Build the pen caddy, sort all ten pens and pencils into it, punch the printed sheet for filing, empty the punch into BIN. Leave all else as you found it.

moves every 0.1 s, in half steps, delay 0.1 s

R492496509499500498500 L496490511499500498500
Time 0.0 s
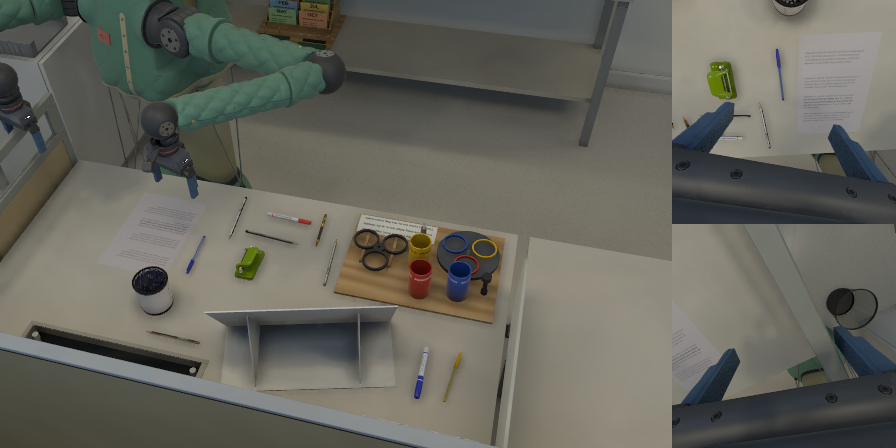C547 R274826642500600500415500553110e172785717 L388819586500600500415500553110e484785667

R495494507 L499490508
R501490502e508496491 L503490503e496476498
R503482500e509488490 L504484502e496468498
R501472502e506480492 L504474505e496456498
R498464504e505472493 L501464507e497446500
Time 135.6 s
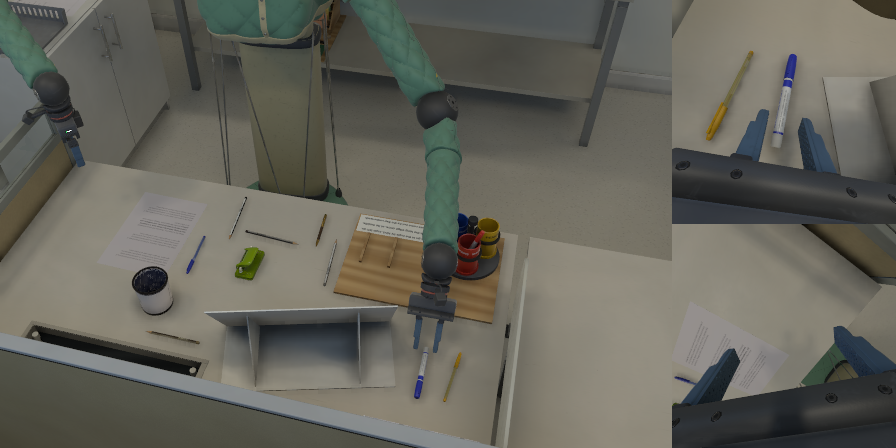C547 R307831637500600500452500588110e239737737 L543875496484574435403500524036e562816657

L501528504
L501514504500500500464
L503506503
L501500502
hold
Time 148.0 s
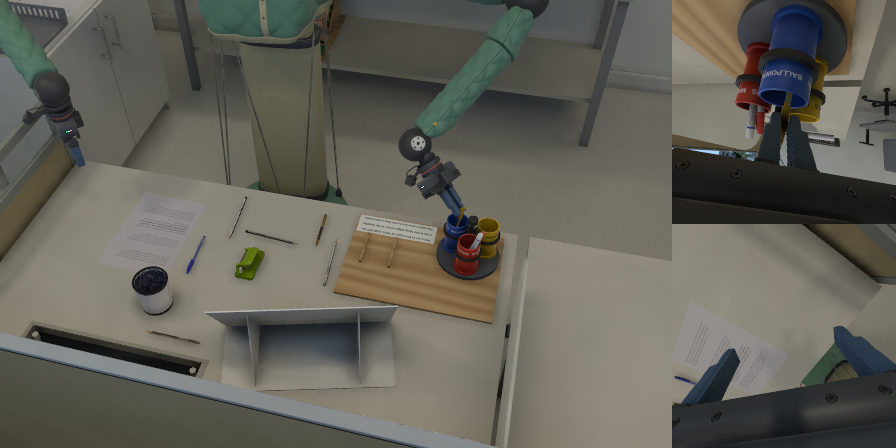C547 R307831637500600500452500588110e239737736 L573848586554563444571500570009e621751695

hold
hold
hold
hold
L483478520498498501500
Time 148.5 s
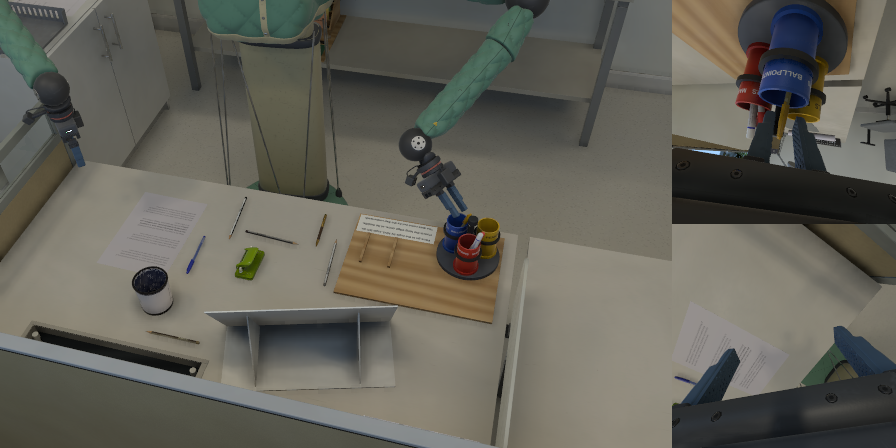C547 R307831637500600500452500588110e239737736 L573847586554563444572500570022e621751695

L463462536497496505508
L445470538487488519500
L436492530477480535500
L426506527473474546500
L420514525470470551500
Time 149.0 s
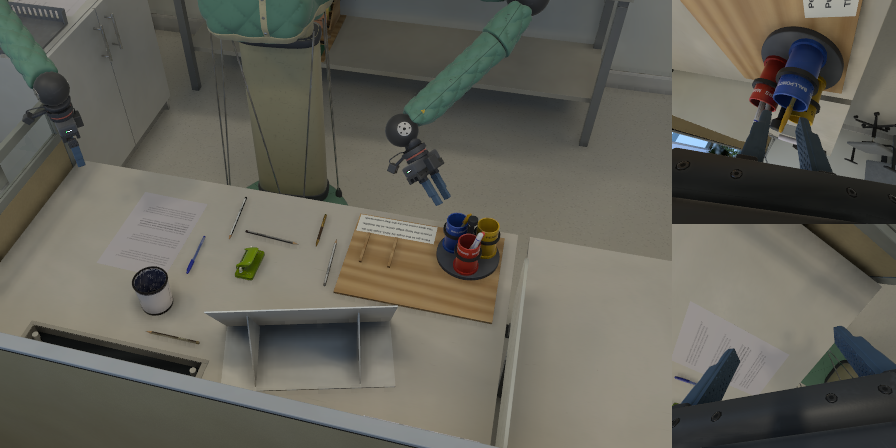C547 R307831637500600500452500588110e239737736 L560843594548566442561522576030e622749696

L415520526472468554500
L417520525473468556500
L415520523475468554500
L414522525478466555500
L414522525482466557500
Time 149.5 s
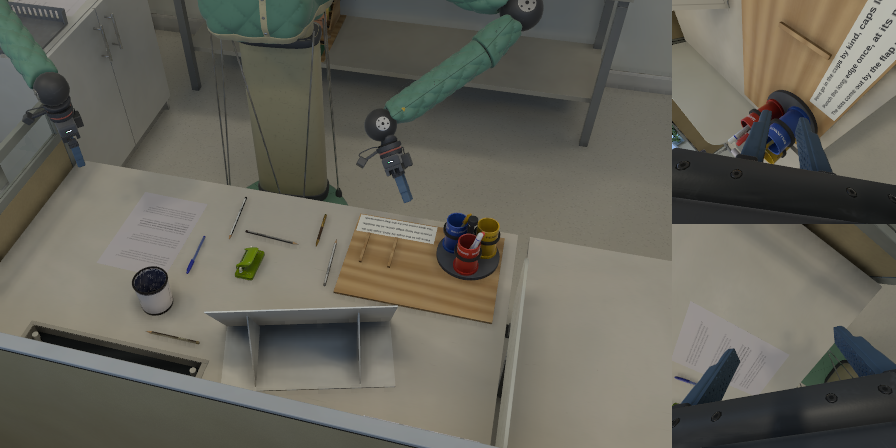C547 R307831637500600500452500588110e239737736 L537849600531571437514562577030e619761697

L418522524485466557500e478568511
L415522523485466557500e475572513
L415522523488466557500e468580521
L415524523490464557500e465588529
L415526523493462560500
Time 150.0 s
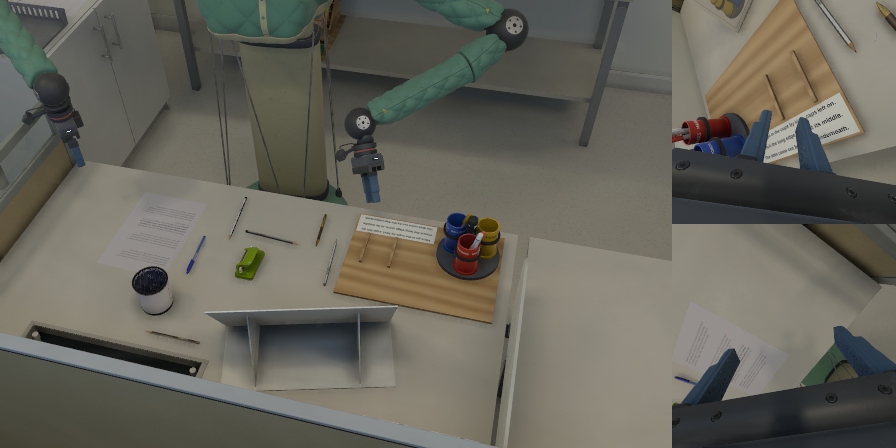C547 R307831637500600500452500588110e239737736 L513856606513574435454563562030e613780702

L418526524494464559500
L417528525497464559500
L420528522500464557500
L421528521502466556500
L430528519504470551500
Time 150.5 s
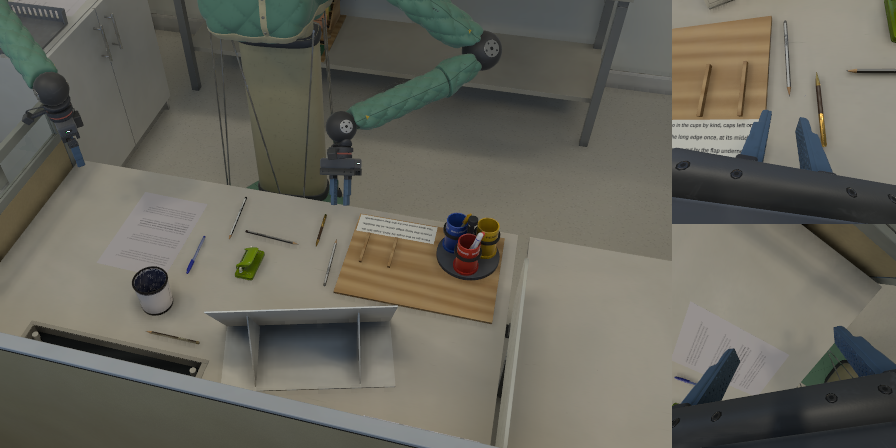C547 R307831637500600500452500588110e239737736 L490864612495575434410525536030e600805715

L445526515505474543500e448564543
L469516510502484524500e468536521
Le488514505
hold
hold
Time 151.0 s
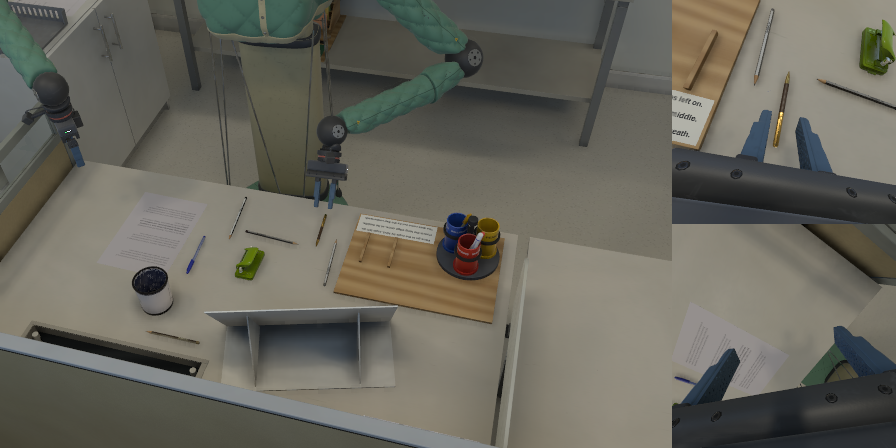C547 R307831637500600500452500588110e239737736 L480869615486574434402500521030e590819725

hold
hold
hold
L503500500
hold
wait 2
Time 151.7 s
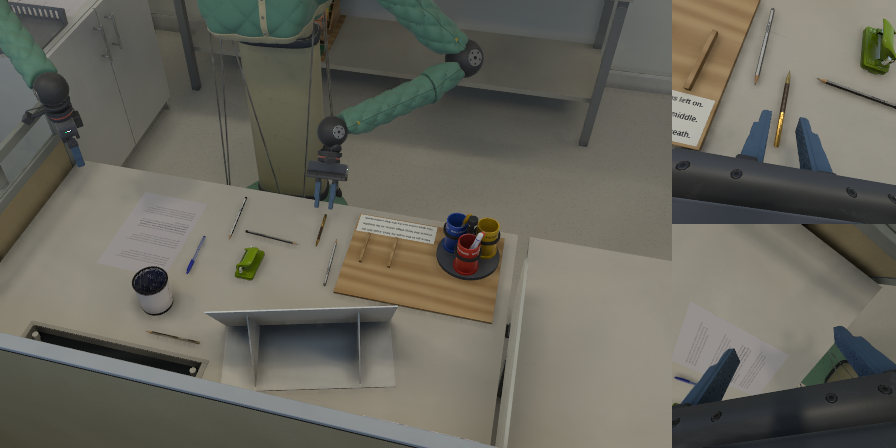C547 R307831637500600500452500588110e239737736 L480869614486574434402501521030e590819725

L501522504501500502500
L499546506
L499550506
L501540504
L501528502
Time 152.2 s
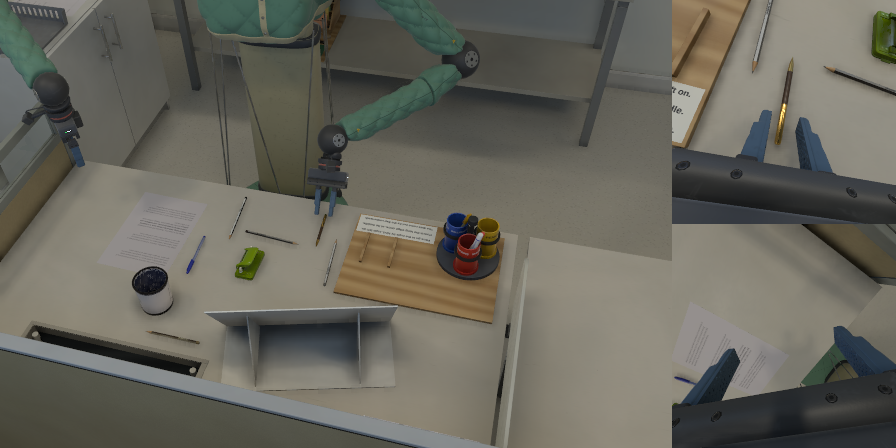C547 R307831637500600500452500588110e239737736 L480878615486574435402500521030e587821727

L501516502500498500470
L501506502
hold
hold
hold
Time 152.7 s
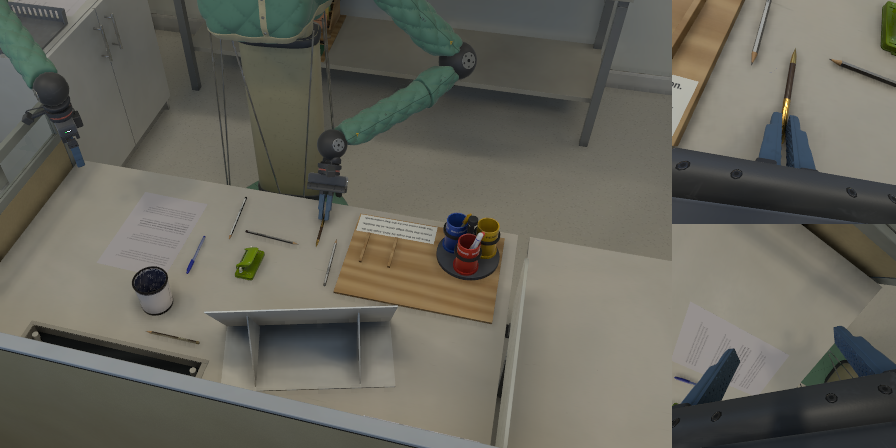C547 R307831637500600500452500588110e239737736 L480881615486574435402500521007e586823728

hold
L507476499499504496500
L517452496500508487500
L542438488503516472500e546448436
L567436478504526455500
L585432471507532445500
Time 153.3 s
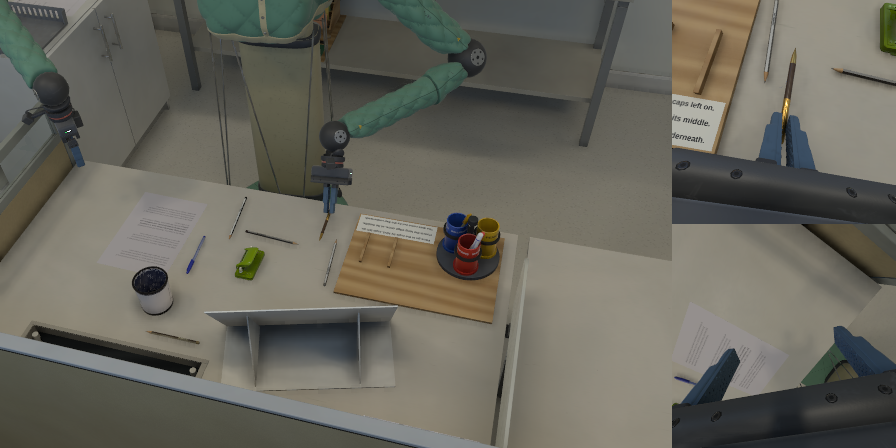C547 R307831637500600500452500588110e239737736 L486871613492577436406515530007e591816722

L594432469508534441500
L598432468511534441500
L597434469515534443500
L598434471518536443500
L597436469521536447500
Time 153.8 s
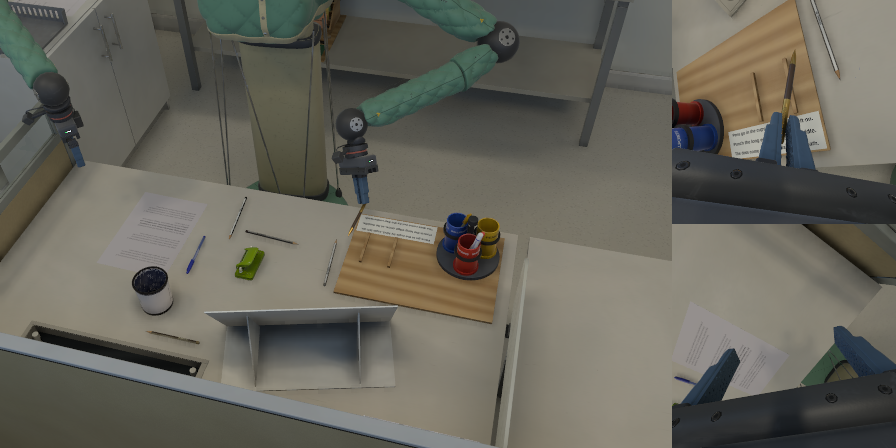C547 R307831637500600500452500588110e239737736 L509855605513581443436551557007e608789701

L598436468523536447500
L601438468526536447500
L597440469529534450500
L597440469530534452500
L598442468533534452500
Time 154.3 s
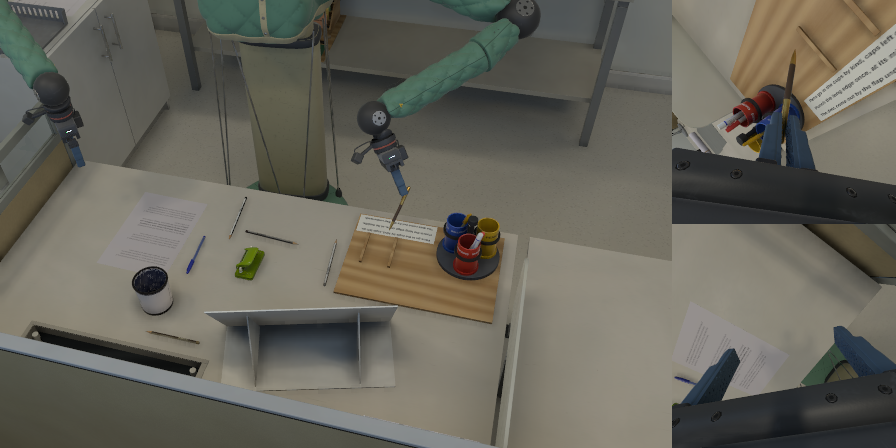C547 R307831637500600500452500588110e239737736 L536839596536581453489554584007e617764692

L601442468537534454500
L599446470540532457500
L599448470541532458500
L580468475534526466500
L560488481526520475500
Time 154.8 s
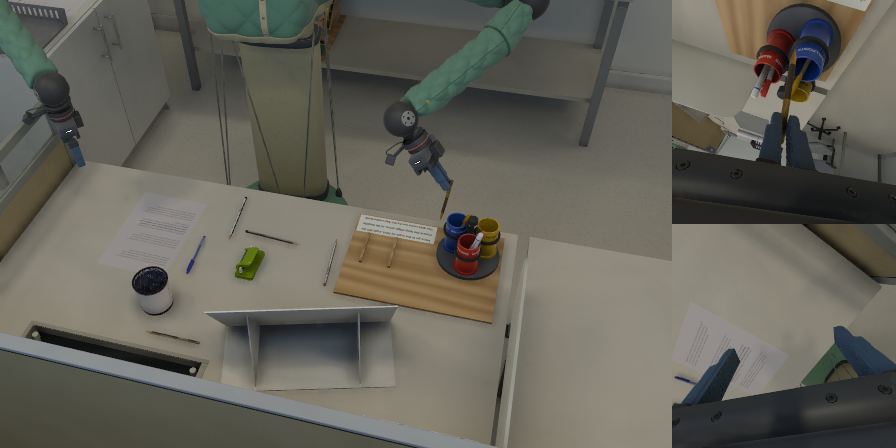C547 R307831637500600500452500588110e239737736 L565823586558575467536513593007e620749690

L535496492516512484500
hold
hold
hold
hold
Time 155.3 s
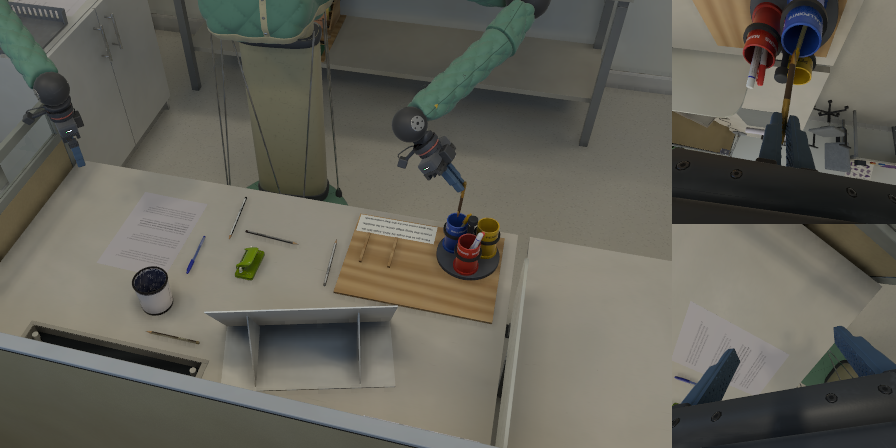C547 R307831637500600500452500588110e239737736 L571823584562572470543500590007e620748690

hold
L497498503
hold
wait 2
L497526503500500500508
L495560504499500498500
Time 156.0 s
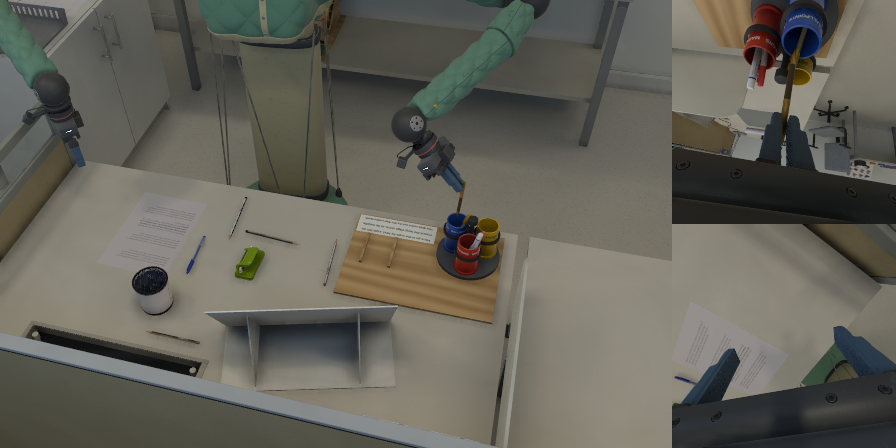C547 R307831637500600500452500588110e239737736 L571823584562572470543500590007e620748690

L494576505
L494578505
L494572505
L495558504
L495544504
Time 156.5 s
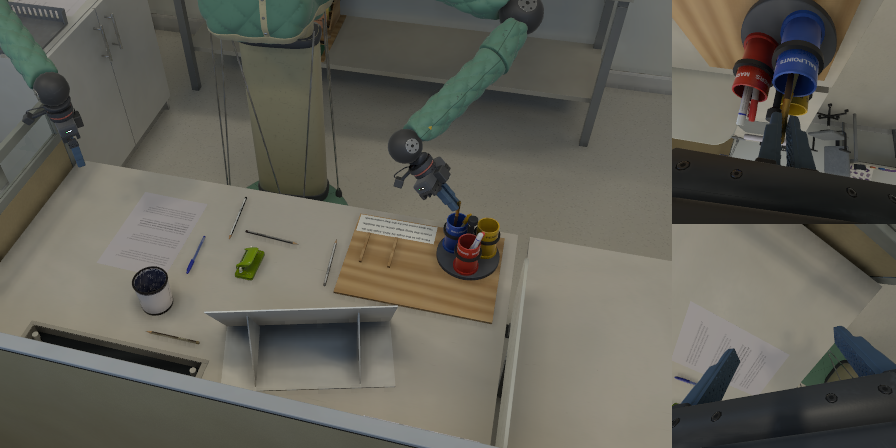C547 R308831636500600500452500588110e239737736 L570842585563572470543500590008e617760688

L498530504
L498514504
L498502504500500500514
hold
hold
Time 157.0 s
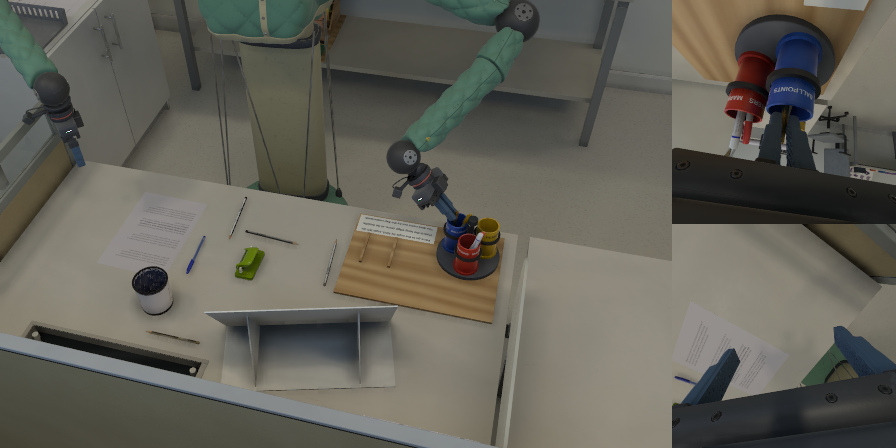C547 R307831637500600500452500588110e239737736 L569850585563572470543500590008e615764688

hold
hold
hold
hold
hold
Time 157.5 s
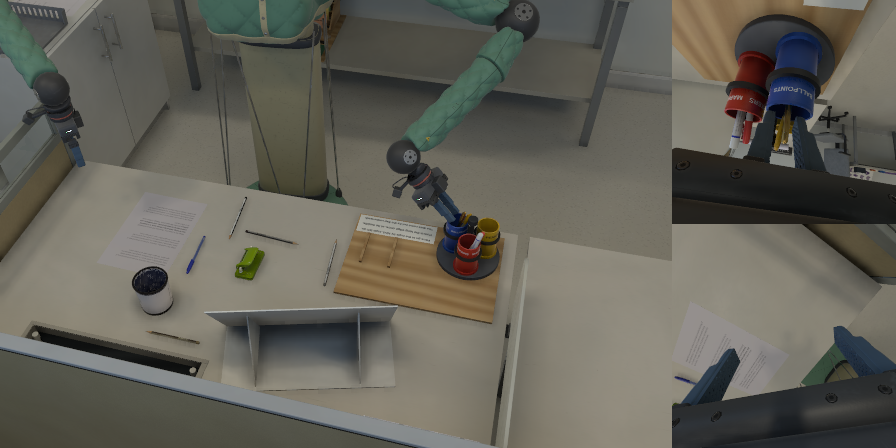C547 R307831637500600500452500588110e239737736 L569850585563572470543500590022e615764688

L475474510501500502500
L444456518504502502508
L411466512513510503500
L385490502519518505500
L371504495524520506500
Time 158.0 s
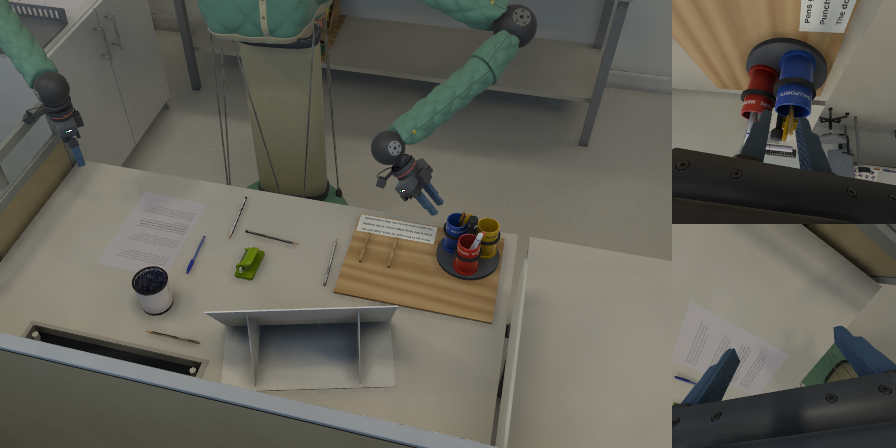C547 R307831637500600500452500588110e239737736 L558844587561574472546496589030e613767685

L371512492524522506500
L371514492522522508500
L374514493522522508500
L373514494522524508500
L374514493520524509500
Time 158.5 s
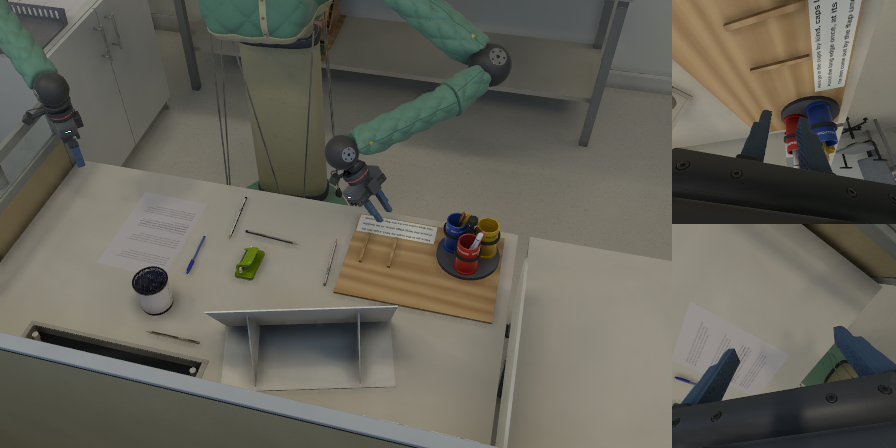C547 R307831636500600500452500588110e239737736 L519848585549584478565481573030e597787671

L376514491519522510500
L373516491519524510500
L373516491519526510500
L375518490519526510500
L375518490516526510500
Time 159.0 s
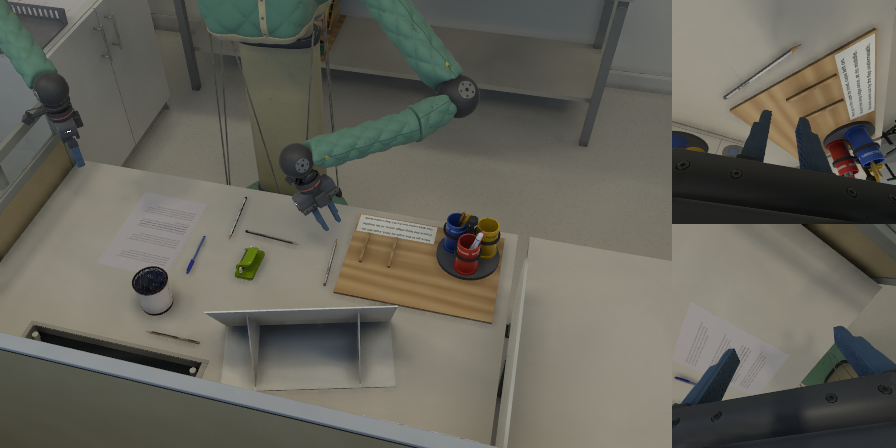C547 R307831637500600500452500588110e239737736 L484853582537591485582475551030e575802655

L377516493515524511500
L376516491516526513500
L379518492516526513500
L377516490513526513500
L376518491513526513500
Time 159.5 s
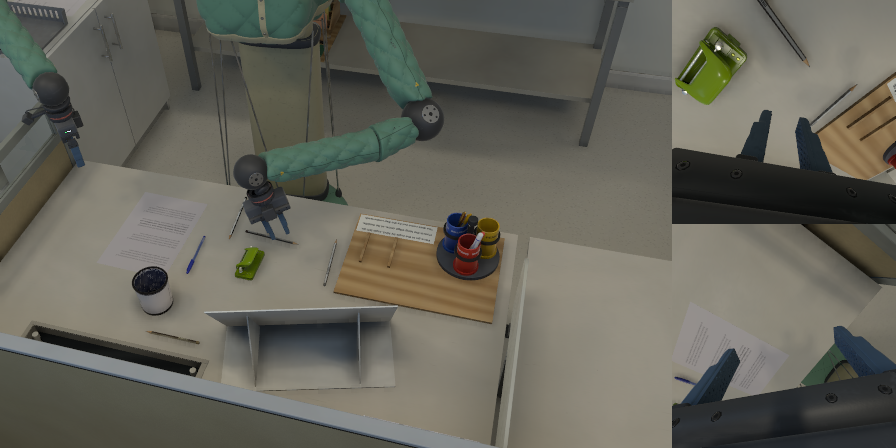C547 R307831637500600500452500588110e239737736 L449858579525596492594478526030e551810642

L375518490511526514500
L376518491511528514500
L377518490510528515500e395514473
L377518490510526515500
L376518491510526515500
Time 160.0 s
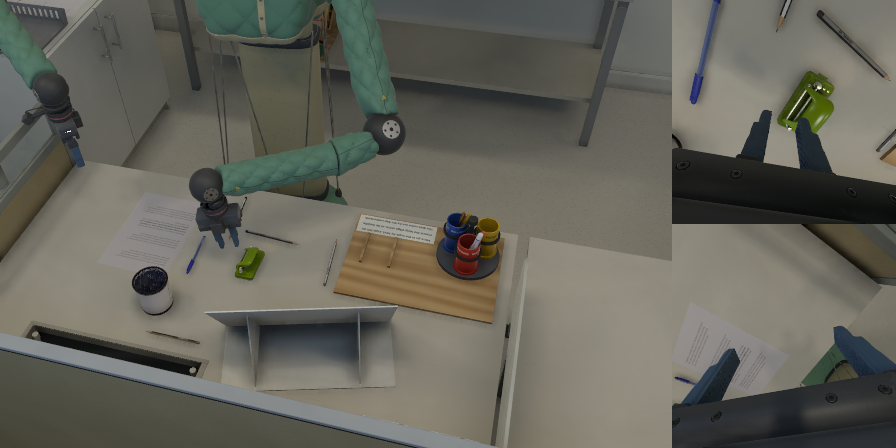C547 R307831637500600500452500588110e239737736 L414864576512599498599488499030e524814633

L387518489507526515500
L404520494506522513500
L435516494503516510500
L465508498
hold
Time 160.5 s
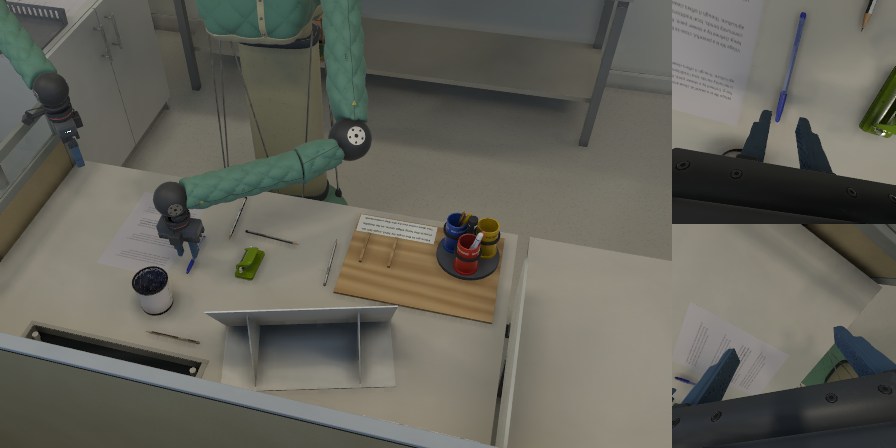C547 R307831637500600500452500588110e239737736 L388870573501600504598499479030e502814629

hold
hold
hold
hold
R501498502 L503498500
hold
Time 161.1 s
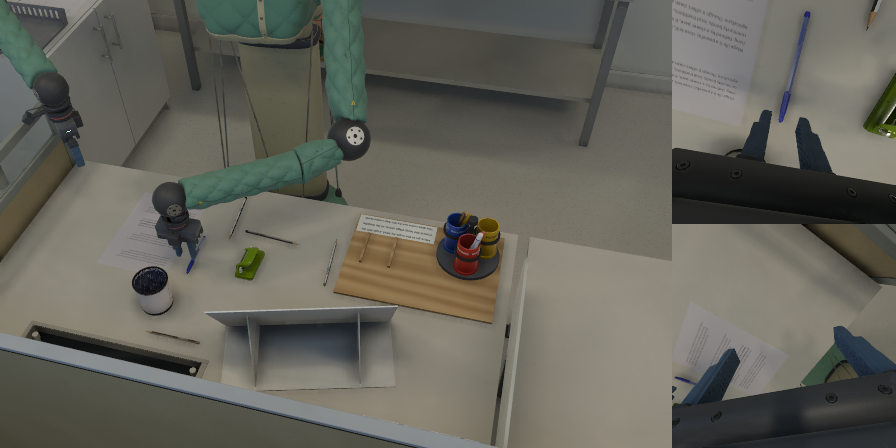C547 R307831637500600500452500588110e239737736 L388870574501600503598500479030e501815629

L504496502
L504496502
hold
hold
L501522504500502500500
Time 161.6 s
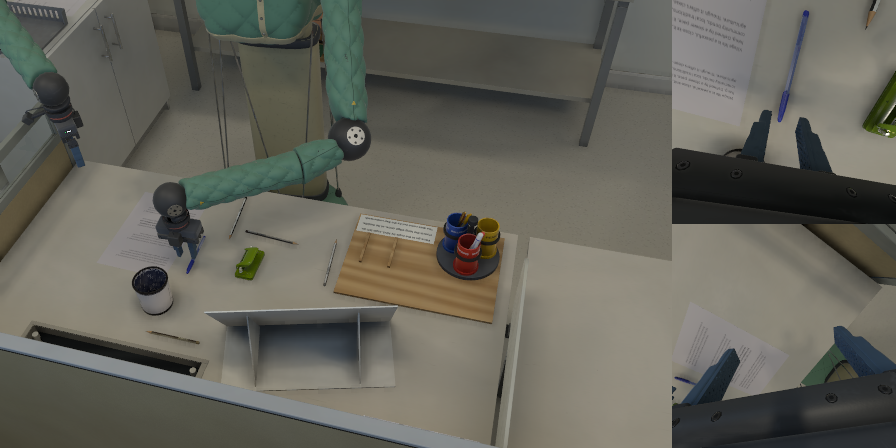C547 R307831637500600500452500588110e239737736 L388870573501600503598500479030e501815629

L502546506500504500500
L502550506
L503538503
L503528503
L504516502498502501470
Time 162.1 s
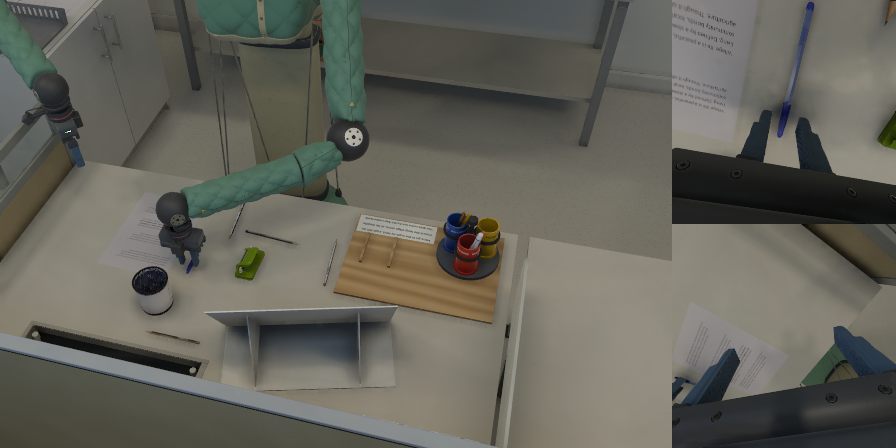C547 R307831637500600500452500588110e239737736 L388880574501600504597500477030e500817631

hold
hold
L501498502
hold
hold
hold
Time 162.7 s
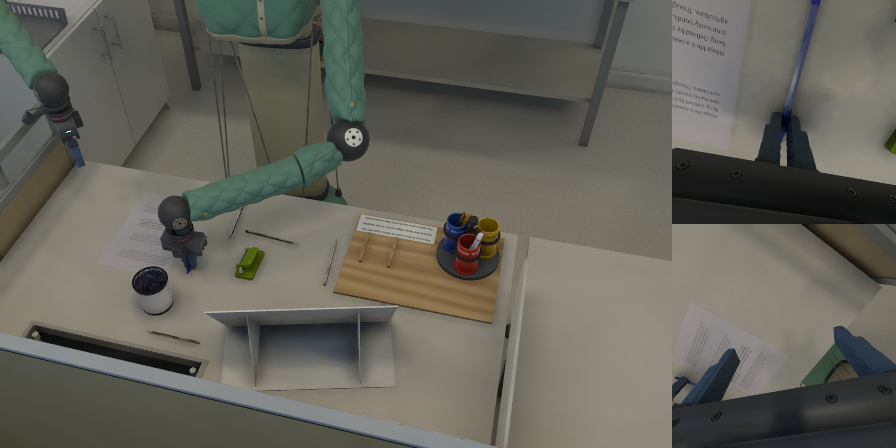C547 R307831637500600500452500588110e239737736 L388883574501600503597500476008e500818632

hold
L510470502497498500500
L524444501493496498500
L561434501486492493500
L598436505480490491500e579490502
L619442505474488490500e597488510
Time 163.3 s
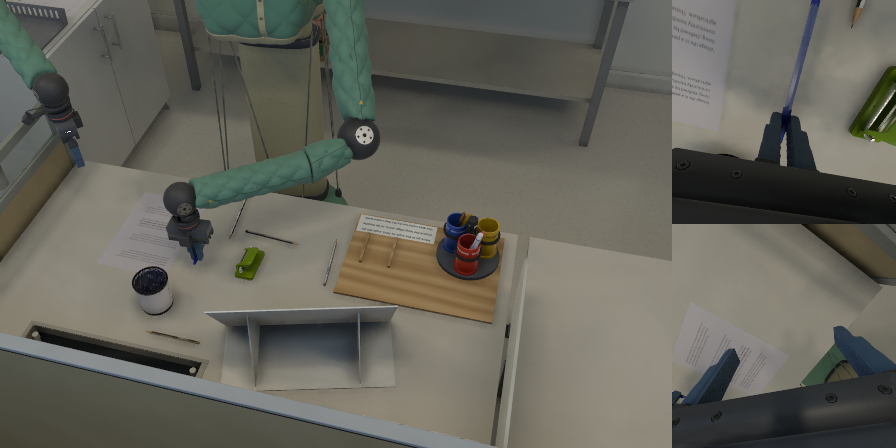C547 R307831636500600500452500588110e239737736 L397872574504600495598495481008e508816630

L624448506473488489500e600484514
L622452506474488490500
L624456506474488490500
L626456505474488490500
L626458505472488492500
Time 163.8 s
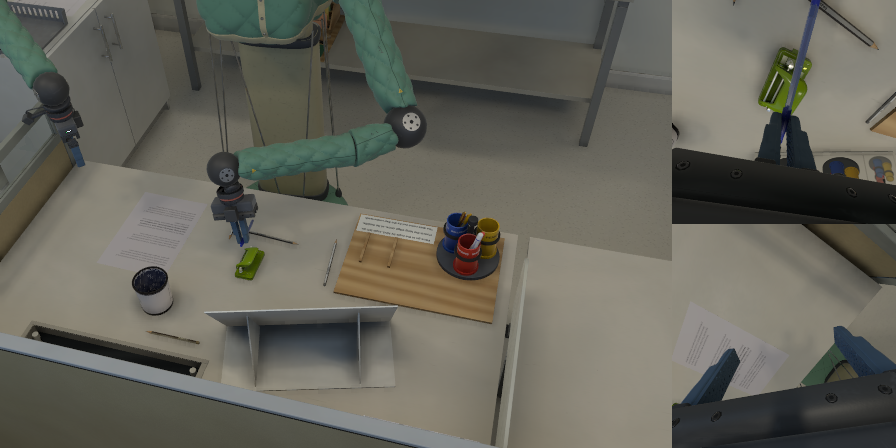C547 R307831637500600500452500588110e239737736 L431859576514595471598483495008e539811635

L630458506472488492500
L630458509471488493500
L629458508471488493500
L627460506472490495500
L624462506472490495500
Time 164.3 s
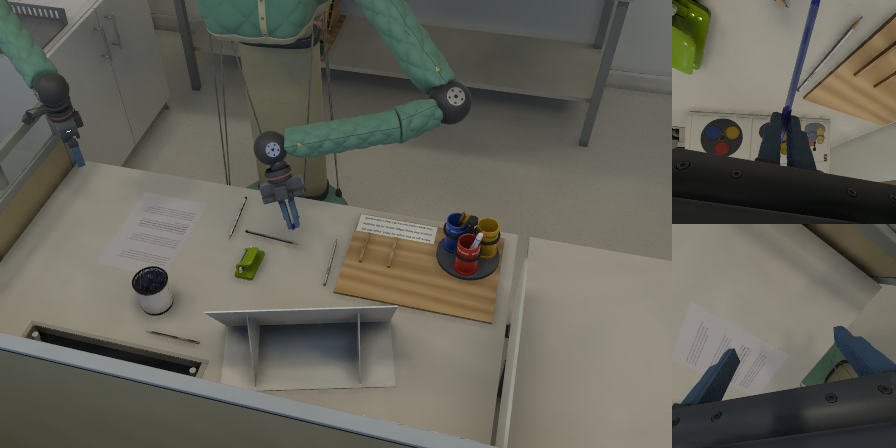C547 R307831637500600500452500588110e239737736 L462848577524584451597478510008e569800646

L630462506469490494500
L627462506471490496500
L627462509471490496500
L627462509469492497500
L627464509469494497500
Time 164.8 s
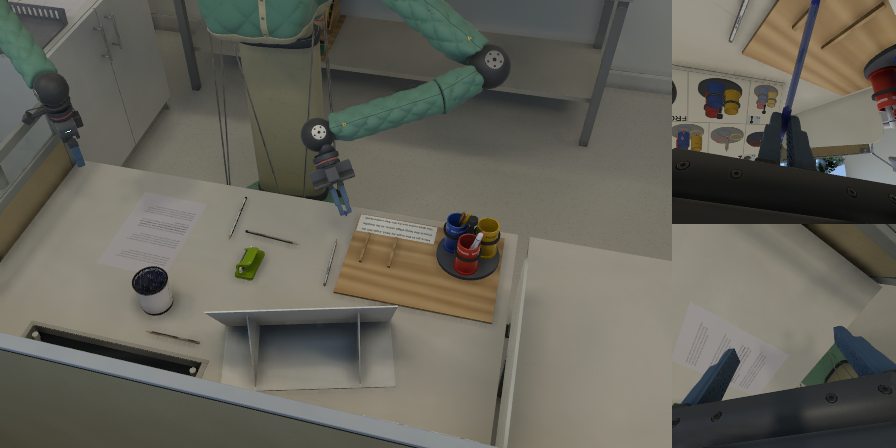C547 R307831637500600500452500588110e239737736 L500837579533564431594479526008e595783663

L627464509470494499500
L629462508470492499500
L627464509469494497500
L625464510469494497500
L627466512469496500500
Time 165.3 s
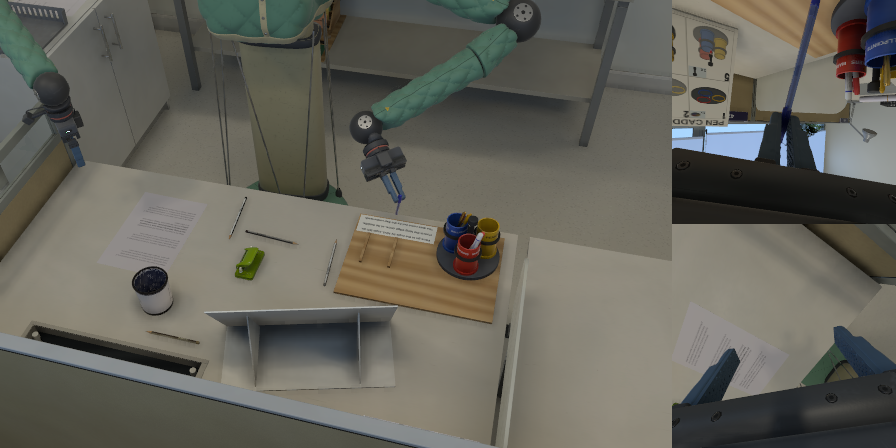C547 R307831637500600500452500588110e239737736 L535828581538541417592487536008e615761683

L627468512469496500500
L624470512470496499500
L618472511470496499500
L597484510476498499500
L570496509482500500500
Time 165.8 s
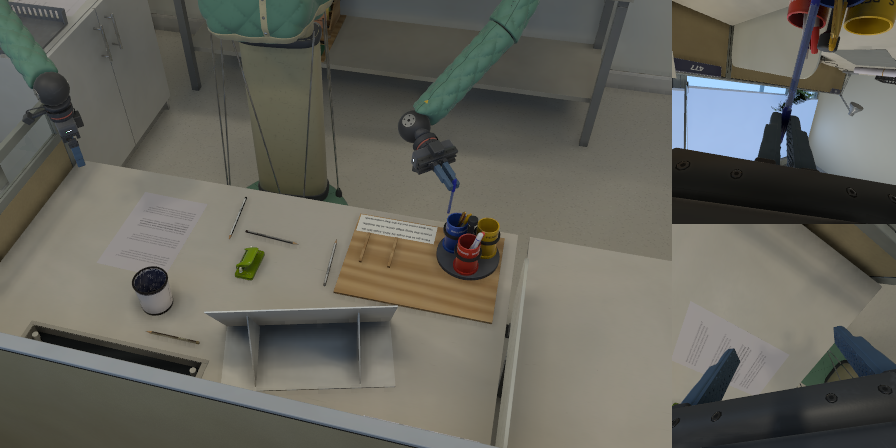C547 R307831637500600500452500588110e239737736 L566821583541519411591497541008e624737697

L536498506
L511498504497498500500
hold
hold
hold
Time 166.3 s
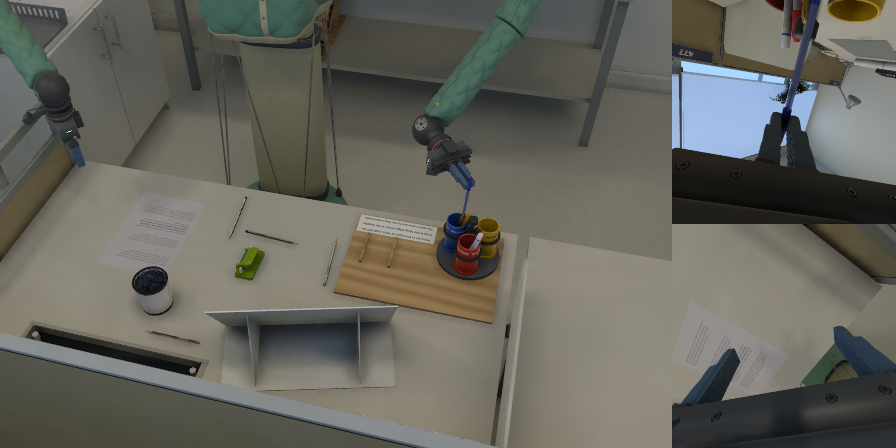C547 R308831636500600500452500588110e239737736 L576821584541511410591500542008e624733699

hold
L498496504
hold
L497496503
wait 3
L498530504500500500508
